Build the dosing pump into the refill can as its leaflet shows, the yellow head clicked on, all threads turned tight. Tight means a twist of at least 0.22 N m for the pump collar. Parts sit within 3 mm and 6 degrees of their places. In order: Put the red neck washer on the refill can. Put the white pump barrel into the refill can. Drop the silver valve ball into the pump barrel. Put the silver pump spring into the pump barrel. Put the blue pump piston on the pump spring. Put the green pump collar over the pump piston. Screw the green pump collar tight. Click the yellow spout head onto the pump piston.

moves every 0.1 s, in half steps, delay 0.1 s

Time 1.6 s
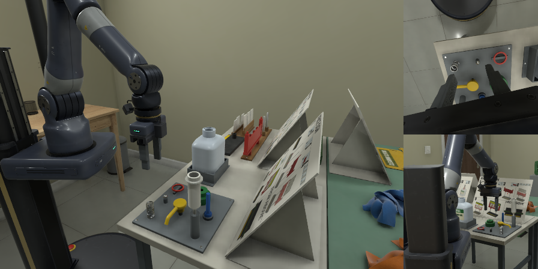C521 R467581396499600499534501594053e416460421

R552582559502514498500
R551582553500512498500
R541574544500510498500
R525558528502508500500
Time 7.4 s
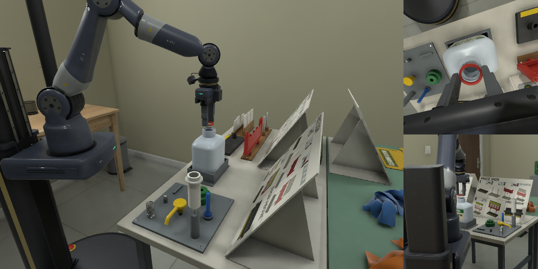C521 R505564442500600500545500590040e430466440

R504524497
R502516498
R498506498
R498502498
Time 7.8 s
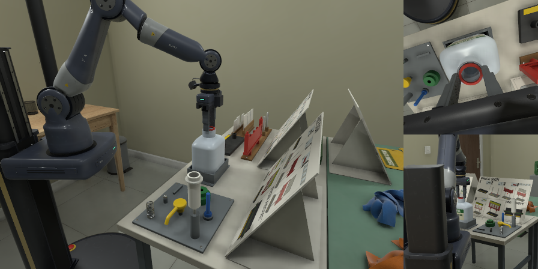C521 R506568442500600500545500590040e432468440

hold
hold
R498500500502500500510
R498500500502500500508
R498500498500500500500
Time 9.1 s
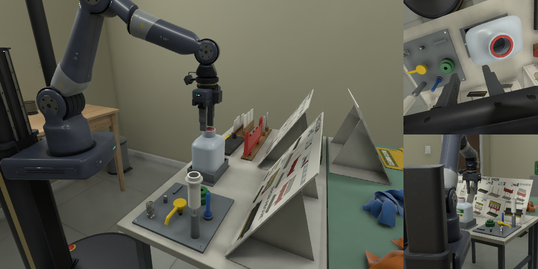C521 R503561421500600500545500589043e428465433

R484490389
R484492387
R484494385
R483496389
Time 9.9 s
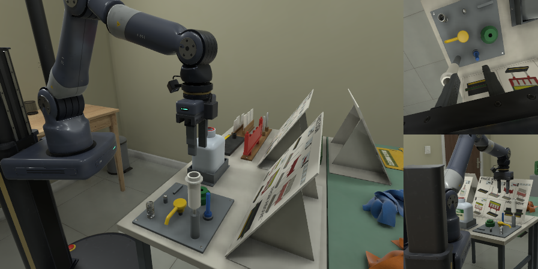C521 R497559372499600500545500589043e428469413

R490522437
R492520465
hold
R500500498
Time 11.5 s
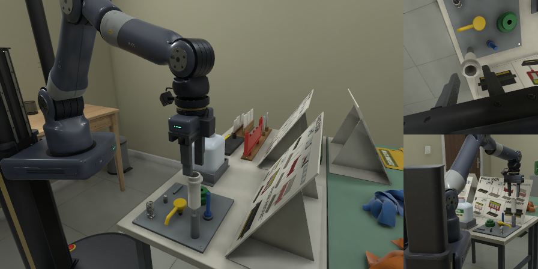C521 R495563360500600500545500590043e430474405

R498526500
R498520500
R498510500
R498502500
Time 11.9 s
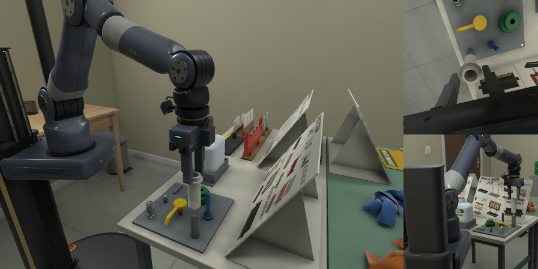C521 R495568360500600500545500590043e431476404

hold
R498498500500500500460
R498498500500500500460
R498498500500500500460
hold
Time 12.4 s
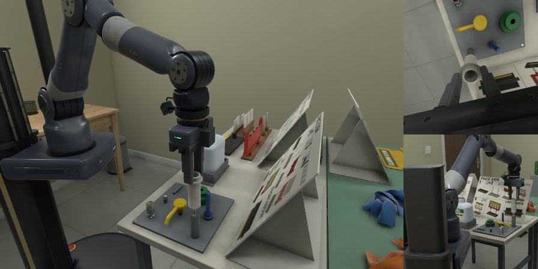C521 R495568360500600500545500590031e431476404

hold
hold
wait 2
R500472500
R500442500
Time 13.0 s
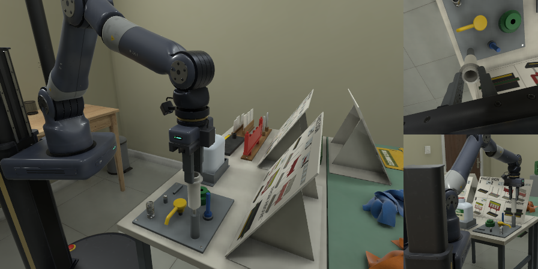C521 R495566360500600500545500590029e431475404

R498414502
R499402508
R502410538
R508430574
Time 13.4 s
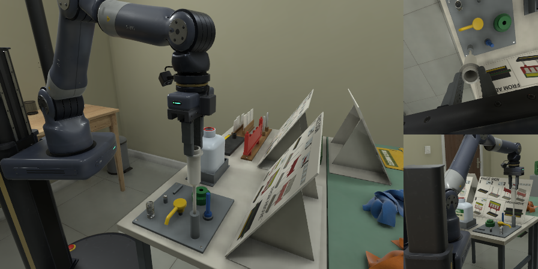C521 R495550361500600500545500589029e428472407

R511448595
R512454601
R510458604
R510460602
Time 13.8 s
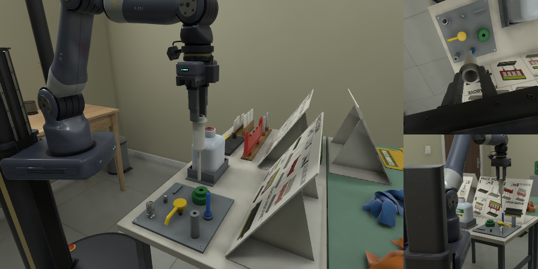C521 R498537384500600500545500589029e423464419

R513460605
R512462601
R512462603
R512464603
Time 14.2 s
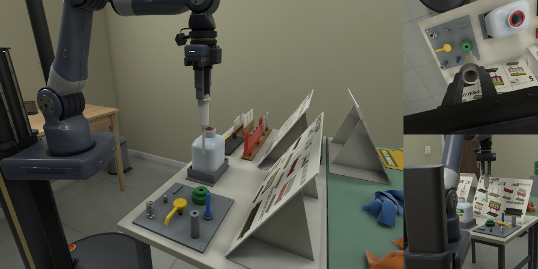C521 R501529407500600500545500589029e420461428

R512464603
R510468604
R510474604
R512480599
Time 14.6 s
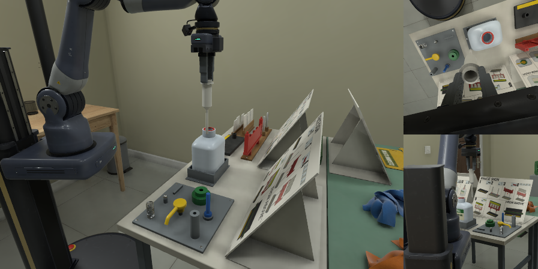C521 R504522429500600500545500589029e420460436

R508494578
R504508548
R501508522
hold
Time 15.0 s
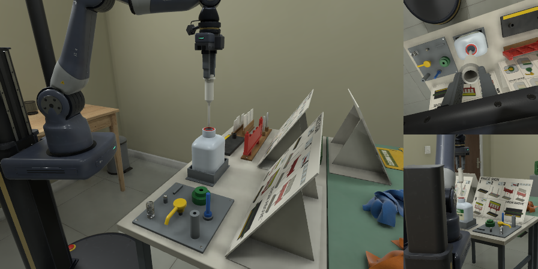C521 R506523442500600500545500589029e421461440

hold
R498498498
R498502500
R498522498
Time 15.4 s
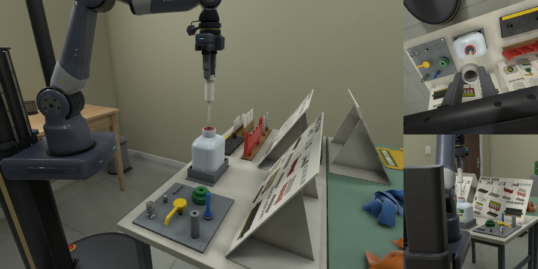C521 R506523442500600500545500589029e421461440

R498546498
R498568498
R498580498
R498576498
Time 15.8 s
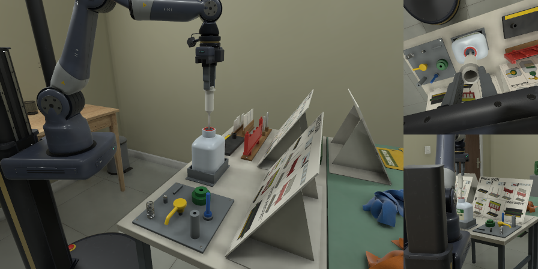C521 R506537442500600500545500589029e423462440

R498562498
R498554498
R498556498
R498564500
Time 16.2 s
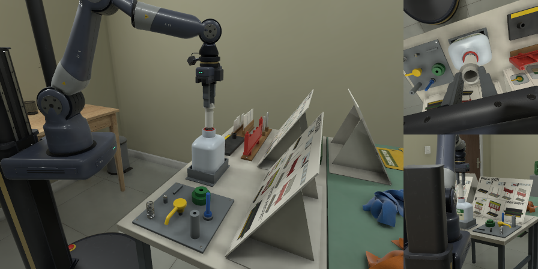C521 R506548442500600500545500589029e425463440

R500570500
R500564498
R498552498
R498534498500500500500
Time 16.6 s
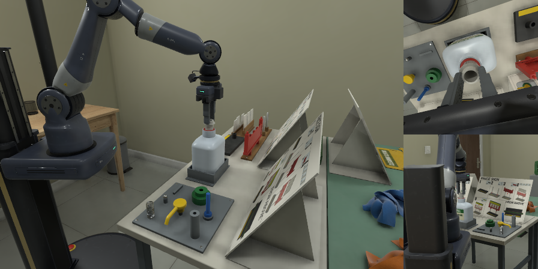C521 R506564442500600500545500590029e431466440

R498522500
R498508500
hold
hold
R498500498500500500511
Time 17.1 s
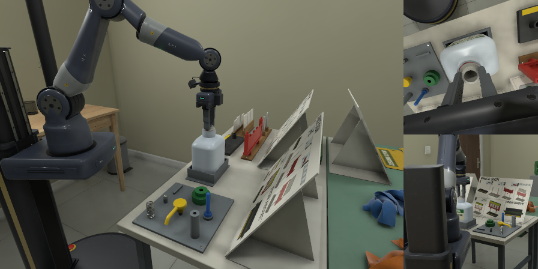C521 R506567442500600500545500590029e432467440

hold
R498500498
hold
R497484496
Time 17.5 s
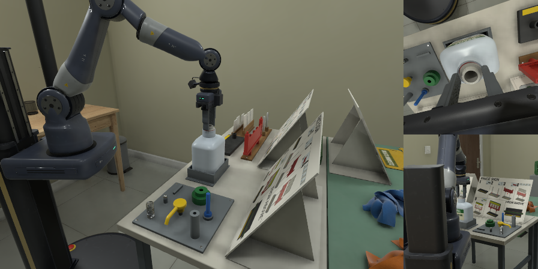C521 R506567442500600500545500590040e432467440

R495458495
R480452475500500500487
R456472442
R441500418
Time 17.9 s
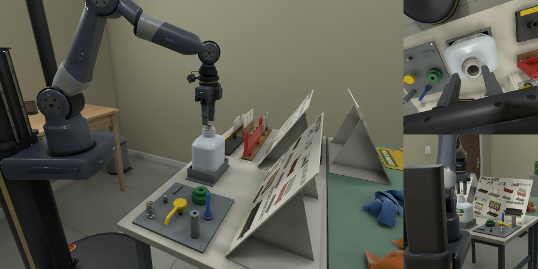C521 R503560438500600500544500590031e426463438

R438524415
R440540416
R441548418
R443552420
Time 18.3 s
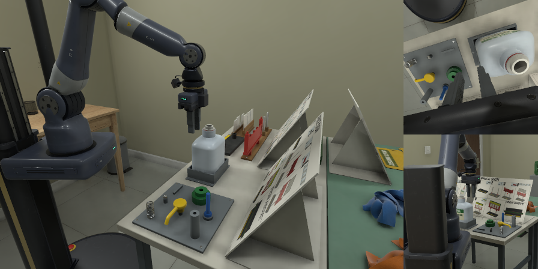C521 R490566420500600500544500590027e420461431

R443556424
R446562428
R450570429
R456578438
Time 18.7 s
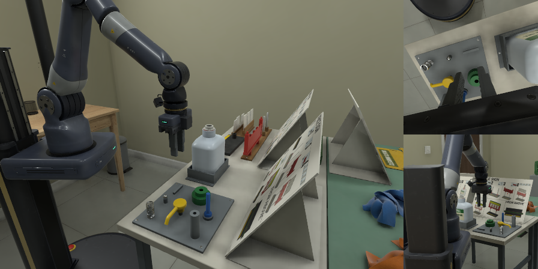C521 R479578405500600501544500590027e421462425

R462588449
R474582466
R485566482
R495540493
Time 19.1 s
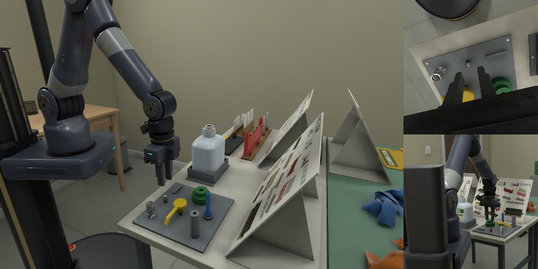C521 R471597394500600501544500590027e429470414

R498516498
hold
hold
hold
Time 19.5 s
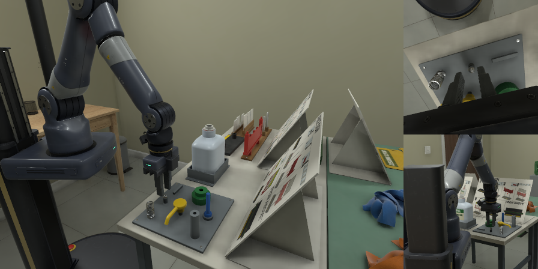C521 R471601393500600500544500590027e431471414

R500512500
R502526502
R502530502
R500522500
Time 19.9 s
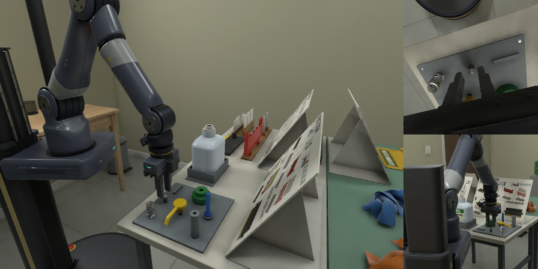C521 R471604393500600500544500590027e434474412

R498512500
hold
R500500500
R500500500500500500473
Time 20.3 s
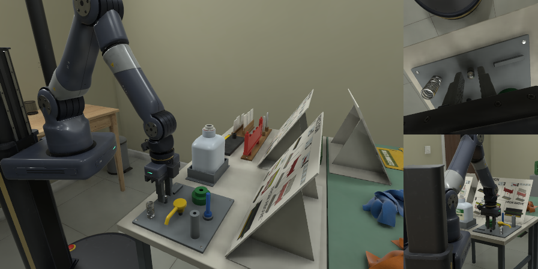C521 R471607393500600500544500590027e435475412

hold
R498498500
hold
hold
